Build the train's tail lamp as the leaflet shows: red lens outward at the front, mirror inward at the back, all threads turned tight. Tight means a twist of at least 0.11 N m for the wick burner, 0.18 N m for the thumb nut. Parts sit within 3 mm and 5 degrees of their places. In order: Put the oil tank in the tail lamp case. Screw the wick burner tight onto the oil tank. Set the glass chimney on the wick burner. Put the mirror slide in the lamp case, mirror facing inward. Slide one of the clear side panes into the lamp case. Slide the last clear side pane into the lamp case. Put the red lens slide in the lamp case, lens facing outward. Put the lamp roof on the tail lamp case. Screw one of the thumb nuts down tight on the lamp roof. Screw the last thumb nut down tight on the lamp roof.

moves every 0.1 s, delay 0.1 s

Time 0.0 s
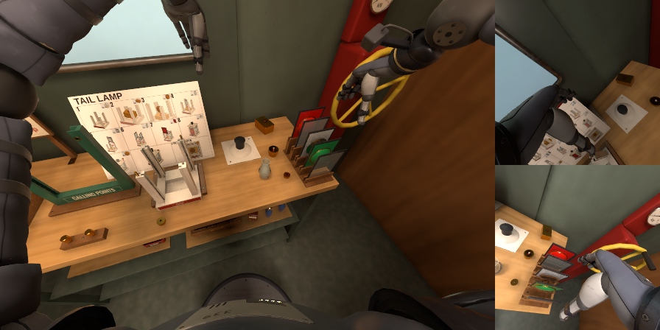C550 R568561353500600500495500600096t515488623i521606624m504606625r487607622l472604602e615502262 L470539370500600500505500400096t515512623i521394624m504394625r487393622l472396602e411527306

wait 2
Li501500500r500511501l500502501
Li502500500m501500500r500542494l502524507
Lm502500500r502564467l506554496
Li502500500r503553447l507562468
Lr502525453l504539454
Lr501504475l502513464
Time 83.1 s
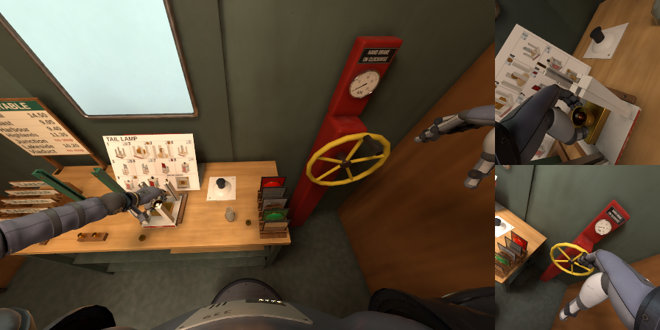C550 R596561307500600500495500600096t515488623i521606624m504606625r487607622l472604602e636568240 L397673339488599507454500411038t515482624i524428625m506429625r491460561l479460555e366575258

L500500500500481500500t500502500i500496500m500496500
L500500500500477500500
L500499501500473500500
L500500502500463500500i500499500m500498500r500500501l501500501
L500500502500455500500t500493500i500505500m500504500r499500505l500501504
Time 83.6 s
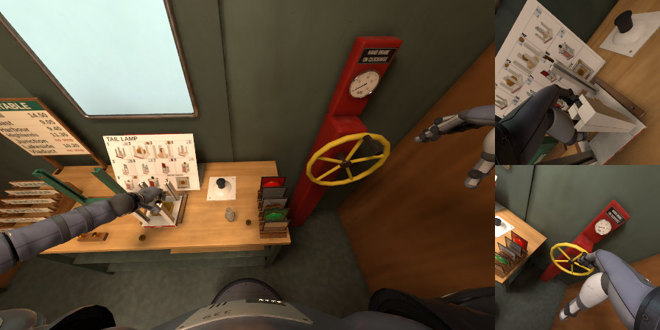C550 R596561307500600500495500600096t515488623i521606624m504606625r487607622l472604602e636568240 L397673339486599501491500400045t515484625i524424625m507425625r491460561l479460555e367582255

L500500501501456500500e514523512
L500499501501462501500t500499500
L500499502500475501500t501496499i499500500m500500499
L501500502499492500500t502490498i499501499m500501499r500499498l501499499
L501501501499518500500t502485497i499504499m500503498r500500497l501500497
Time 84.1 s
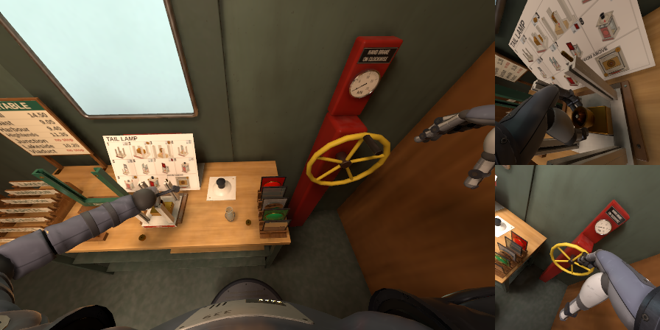C550 R596561307500600500495500600096t515488623i521606624m504606625r487607622l472604602e636568240 L397672339488599493552501415041t513483625i524427625m506428625r490460566l478461559e374592259

L500501499500540500500m500504499
L499500498500550500500t502486498i500505499m500505499r500500497l501500497
L500501498500550500500i500506499r500500497
L500500500500543499500t500488498l501499498
L500500500500535499500r500500498l500500498e494475510
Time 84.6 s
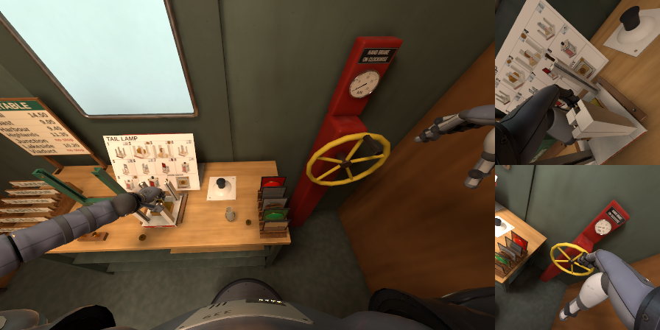C549 R596560307500600500495500600096t515488623i521606624m504606625r487607622l472604602e637568240 L398673339486599502482500402038t515481624i524427625m506428625r490460561l479461555e368583255

L500500500500525500500t500494500i500503500m500502500r500500499l500500499
L499499501500515500500t501500500i500499500m500499500r500500501l500500501
L500500500500501499500t500501500i500498500m500498500
L500500500500487500500t500502500i500497500m500497500
L500500500500479500500
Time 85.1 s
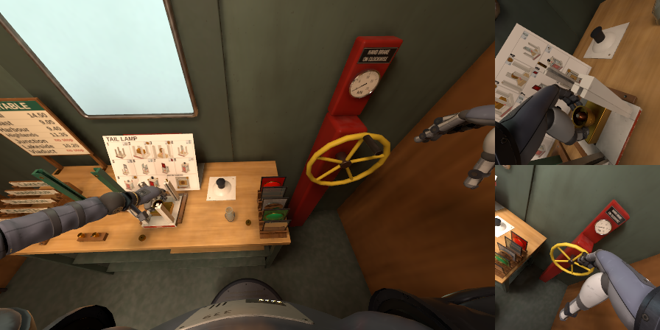C550 R596561307500600500495500600096t515488623i521606624m504606625r487607622l472604602e636568240 L397673339488599506457500410041t515483624i524426625m507427625r490460561l479460555e366575258

L500499501500477500500t500501500
L500500501500471500500m500499500
L500500501500460500500m500498500r500500502l500500501
L500500502501454500500t500494500i500504501m500504501r500500504l500501504
L500499502501457501500t500498500i500504500e515523513
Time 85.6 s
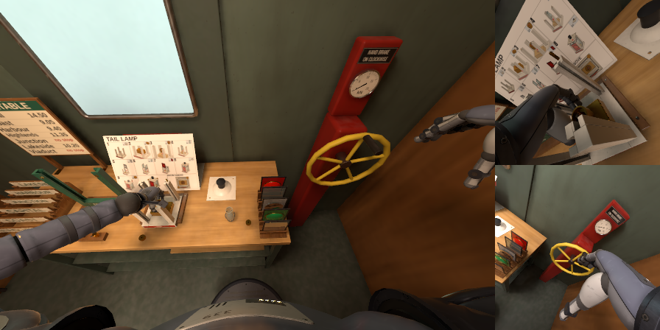C550 R596561307500600500495500600096t515488623i521606624m504606625r487607622l472604602e636568240 L397673339487599498514500401044t515484624i524425625m507424625r490460563l479460556e369585255

L501500501500466501500t500499500i500504500m500504500
L500500501500480500500t501495499i499500499m500499499
L500500501499491500500t501490499i499501500m500500499r500499498l501499498
Lt502487498i499502499m500502499r500500497
L500500501500499500500t502487498i500504499l501499497
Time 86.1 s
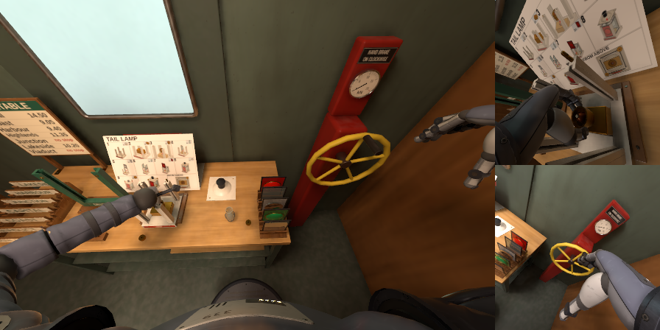C550 R596561307500600500495500600096t515488623i521606624m504606625r487607622l472604602e636568240 L397672339488599493554500416039t514482624i523428625m507428625r490460565l479461558e374593259

Lt502488498i500505499r500500497l501500498
Lt502487498i499507499m499505499r500500497l500500498
L500500501500510500500i499507499l500500498
L500500501500529500500r500500497l500500498
L500500500500544500500t502486498m500504499l500499498
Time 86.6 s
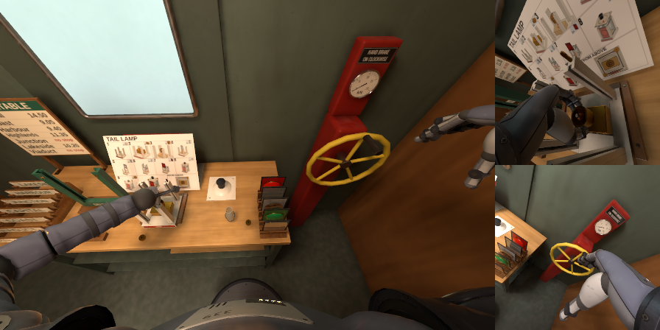C550 R596561307500600500495500600096t515488623i521606624m504606625r487607622l472604602e636568240 L397673339488599494545500411037t514481624i523428625m506429625r490460561l479460555e374593259

L500501499500551500500
L500501499500549500500t499486498r500499498l500499498
L500500499500540499500e491473505
L501500500500533499500t496489498i500506499m501502499
L500500501500522500500t498496500i500503500m500501500r500500501
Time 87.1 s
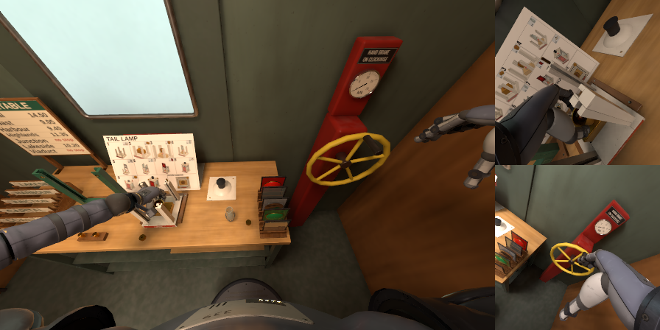C550 R596561307500600500495500600096t515488623i521606624m504606625r487607622l472604602e636568240 L397673339487599504467499406037t518480625i523427625m506430625r490459558l478459552e367580255

L500499501501511500500t500501500i500499500m500499500r500501501l500500501
L500500500500497500500t499502500i500498500m500499500
L499500500500485500500t499502500i500496500m500497500
L500501501500478500500
L500500501500476500500i500498500
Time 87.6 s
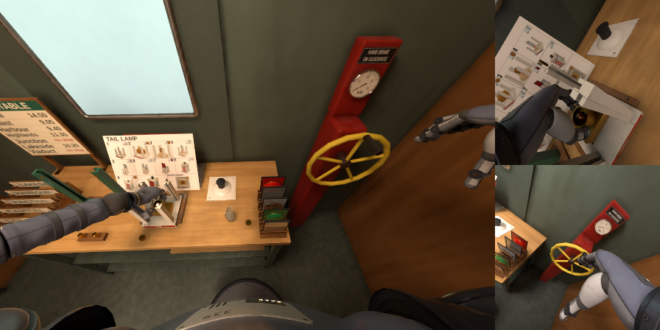C550 R596561307500600500495500600096t515488623i521606624m504606625r487607622l472604602e636568240 L397673339487599504467500406043t518484625i523425625m506427625r490460559l478459553e367578256

L500499501500468500500
L500499501501457500500t497496499i500502500m501501500r500500504l501502505
L501500501501454500500t497497499i500505500m501503500r500500508l501502507
L500500502500458500500t497498499e516523514
L500500502500470501500t499496500i501500500m499500500r500499504
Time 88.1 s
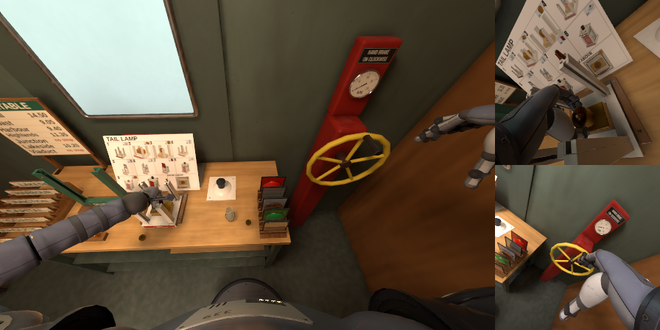C550 R596561307500600500495500600096t515488623i521606624m504606625r487607622l472604602e636568240 L397672339487599496534500406041t515483624i523427625m507428625r491460564l479461558e371589256

L500500501500484501500t501491499i500500499m500501499r499499499l500500499
L500500500499493500500t502486498i500502499m500503499r500500497l500500497
Lt503486498i499504499m500504499r500500497l501500497
L500500501500500500500t502486498i499505500m500505499r500500497l501500497
Li499506500m500506499r500500497
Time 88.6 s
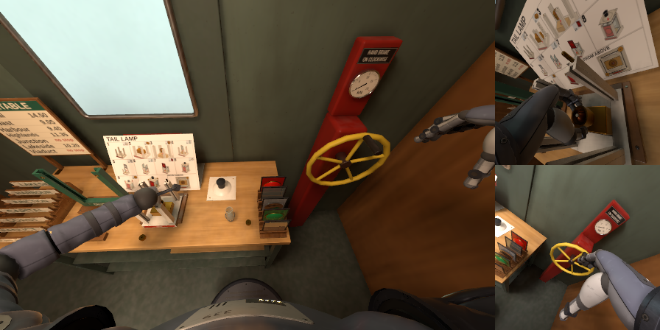C550 R596561307500600500495500600096t515488623i521606624m504606625r487607622l472604602e636568240 L397673339488599492555500416037t513481624i524427625m506429624r490460563l479461557e375594259

Lr500500497l500500498
L500500501500505500500t503484497i499507498m500506498r500500497l500500498
L500501501500513500500r500500497l500500498
L500501500500517500500l500499498
L501500500500518500500t501483497i500506499r500499498l500499498
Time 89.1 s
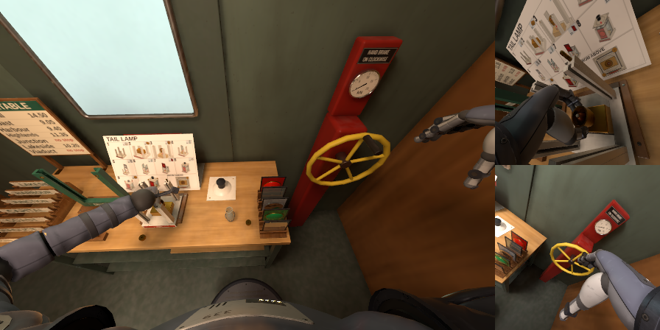C550 R596561307500600500495500600096t515488623i521606624m504606625r487607622l472604602e636568240 L397673339487599494544500410036t515481624i523428625m506430624r491460559l479461554e373592258

L501500501500518500500
L501500501500518500500t497484497r499499498l500499499
L501501501500519500500
L501501501500519500500t493484497r499499499l500499499
L500500501500513500500
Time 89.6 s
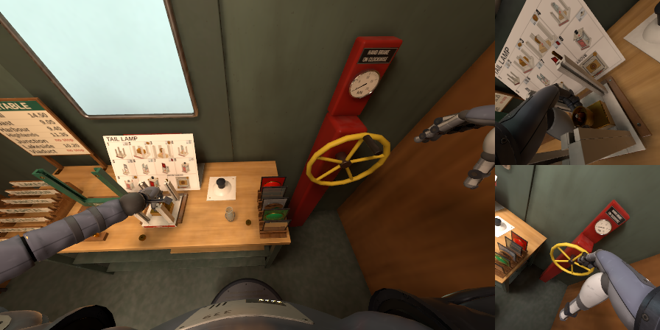C550 R596561307500600500495500600096t515488623i521606624m504606625r487607622l472604602e636568240 L397673339486599498514500401037t519481624i524428625m506430624r490459557l478459552e370588255

L498500501500506500500
Lt492483496i500504499r500498499
hold
L499500500500500500500
Lt491484496l500499500
hold
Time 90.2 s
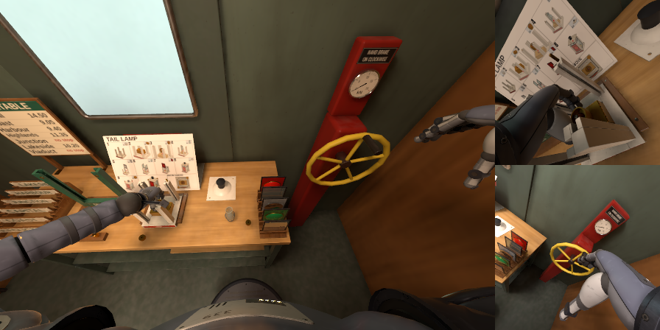C550 R596561307500600500495500600096t515488623i521606624m504606625r487607622l472604602e636568240 L398672339486599499506500400036t517480624i524429625m506429625r490457556l478459551e369586254

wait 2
Lt496492499i500502500m500504500
Lt501500500i500500501m500501500
Lt500502500i500498500m500499500
Lt500502500i500497500m500497500
L499501500t499502500i500496500m500496500
Li500497500
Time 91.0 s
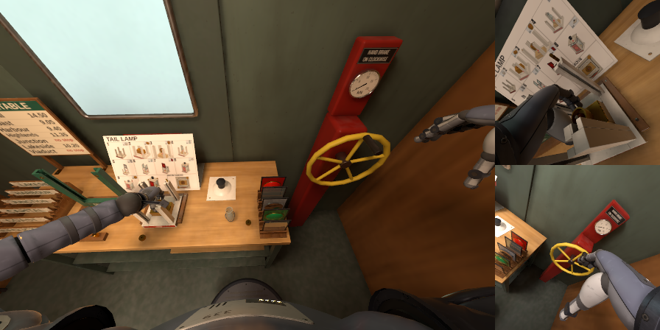C550 R596561307500600500495500600096t515488623i521606624m504606625r487607622l472604602e636568240 L398672339486599499506500400041t518483625i524428625m506427625r490457556l478458551e369586254

hold
hold
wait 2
L500492500
L499478500
L498465500t499500500i500499500r500501502l500501502
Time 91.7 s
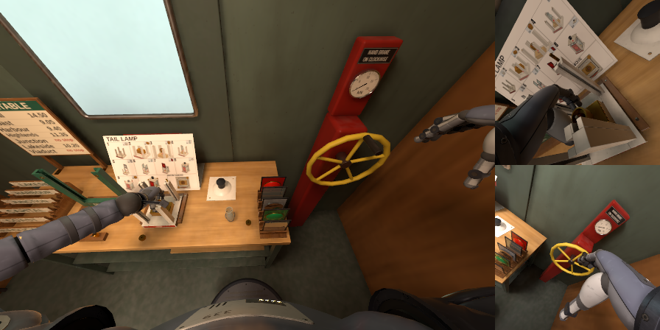C550 R596561307500600500495500600096t515488623i521606624m504606625r487607622l472604602e636568240 L398671339486599499505500400045t517485625i524425625m506424625r490457556l478458551e369585254

L499459500m500499500l500502503
L502456500500501500500t498500500i500498500m500498500r500502506l501503505
L505455499500502499500i500498500m500498500r500501504l501501503
L516461498500504498500r500503504l500500503
L532471497500505498500m500499500r500502504l500499503
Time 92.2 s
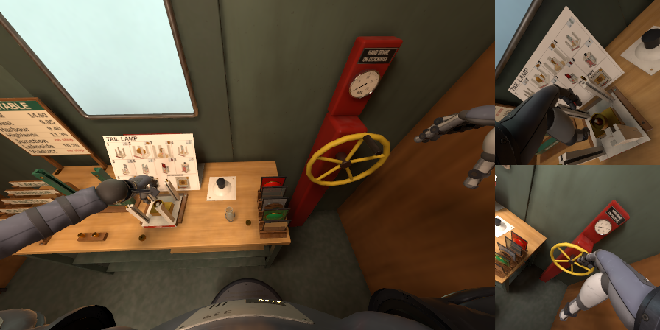C550 R596561307500600500495500600096t515488623i521606624m504606625r487607622l472604602e636568240 L398650339486599500504500400047t516485625i524423625m506423625r490459561l478461555e364575251

L545485495499506498500i500499500l500500502
L551498495499506498500l501500502
L552506496500505498500r500499501e512520521
L552511495500505497500r500499501
L551514495499506497500r500499501l500501501
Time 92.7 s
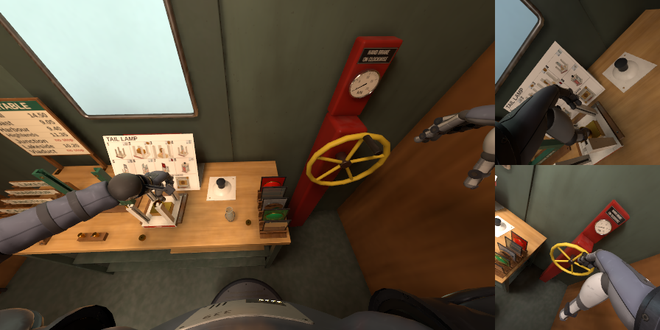C550 R596561307500600500495500600096t515488623i521606624m504606625r487607622l472604602e636568240 L421643337490599500494500400048t515485625i524422625m506422625r490461565l478460558e367579257

L550517494499506497500
L549517495500506498500r500500501
L549517495500506498500
L550517495500506497500e526525519
L550517495500505497500e527523518
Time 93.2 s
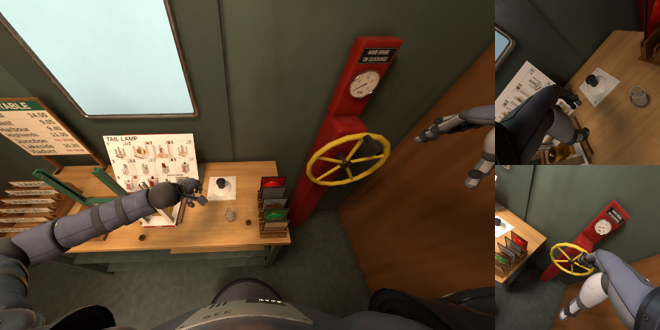C550 R596561307500600500495500600096t515488623i521606624m504606625r487607622l472604602e636568240 L449652334495600501483500401048t515485625i524422625m506422625r490460566l478461559e378594267

L549517495500505498500
L548518494499506498500
L541518495500505498500
L529518496500504498500
L517514498
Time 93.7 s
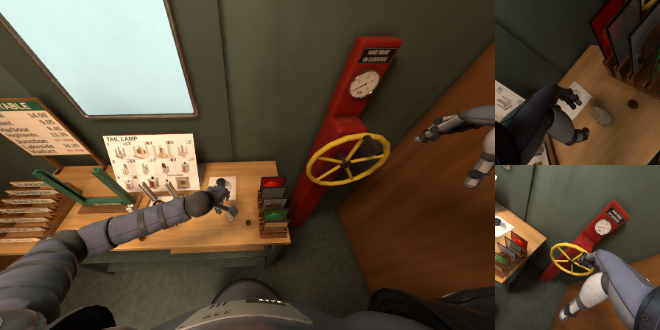C550 R596561307500600500495500600096t515488623i521606624m504606625r487607622l472604602e636568240 L474661331499600500473500404048t515485625i524422625m506422625r490460566l478461559e394607275

L506507500500501499500
hold
L499500499
hold
L500505500
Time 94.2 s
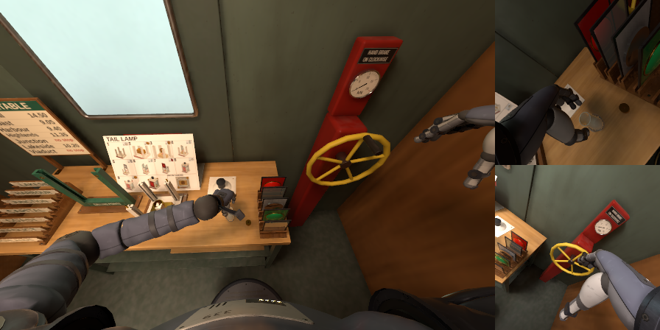C550 R596561307500600500495500600096t515488623i521606624m504606625r487607622l472604602e636568240 L479665331500600500471500404048t515485625i524422625m506422625r490460566l478461559e397609275

L499515500
L499521499t500498500i500501500m500501500e502504497
L500520500t500493499i499503500m500503500r500500499l501500499
L500514500t500498500i500501500m500501500r500499500l501500500
Lt500494499i500503500m500503500r500500499l501500499
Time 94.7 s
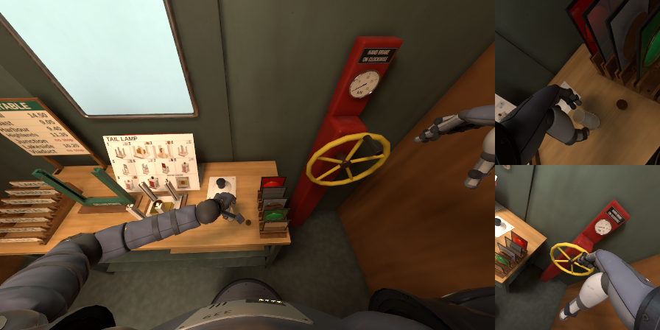C550 R596561307500600500495500600096t515488623i521606624m504606625r487607622l472604602e636568240 L479673331500600500471500404045t515483624i524423625m506423625r490460566l478461559e398611274

Lt499500500r500500501l500500501
Lt500497500r500500499l500500501
L500500500i500502500m500503500r500500501
Lt500496500i500504500m500505500
Li500504500
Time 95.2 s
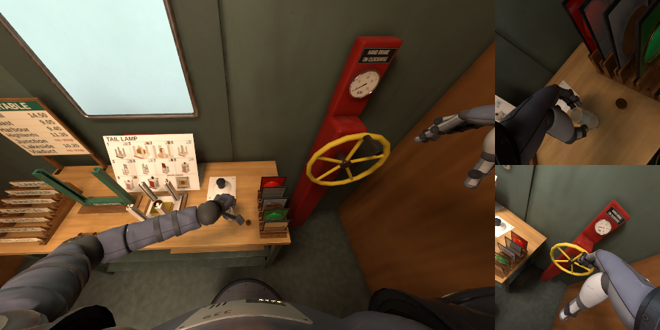C550 R596561307500600500495500600096t515488623i521606624m504606625r487607622l472604602e636568240 L479674331500600500471500404037t515478624i524426625m506427625r490460566l479461560e399612274

Lt500496500i500504500m500505500
L500500500t500497500i500504500m500505500
Lt500497500i500504500
Lt500501500i500504500m500499500
Li500504500m500499500
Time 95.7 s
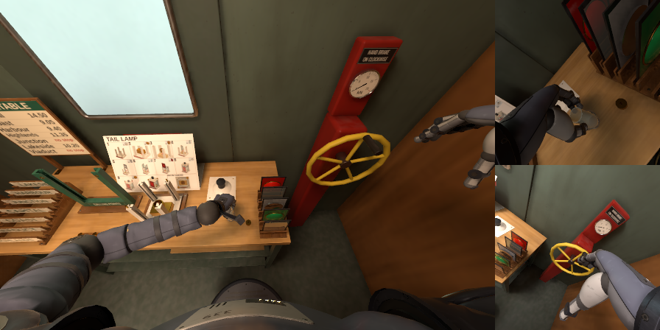C550 R596561307500600500495500600096t515488623i521606624m504606625r487607622l472604602e636568240 L479674331500600500471500404028t515475624i524432625m506433625r490460566l479461560e399612274

Lt500496499i499500500m500502499r500500499l500500499
Lt501490498i499501499m500505499r500500497l500500498
Lt501491498l501500497
Lt500494499m500503499r500500497
Lt500494499i500504500m500504499r500500497l501500497
